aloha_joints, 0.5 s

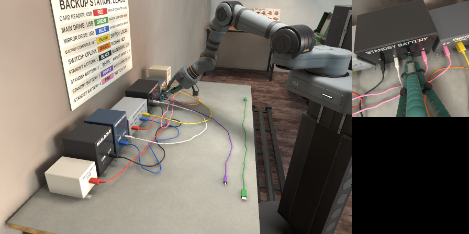R joints 9 68 70 91 -45 -40 1, 481 -533 49, 59 -44 -67, -24 -90 37, 13. Torso joints 836. Base. Camera 900 618 552, -35 -82 -45, -92 39 1
[0.154, 1.181, 1.222, 1.596, -0.786, -0.707, 0.016, 0.10, 0.836, 0.000, 0.000, 0.000]

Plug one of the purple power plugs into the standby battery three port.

[0.192, 1.106, 1.241, 1.537, -0.802, -0.666, 0.053, 0.00, 0.836, 0.000, 0.000, 0.000]
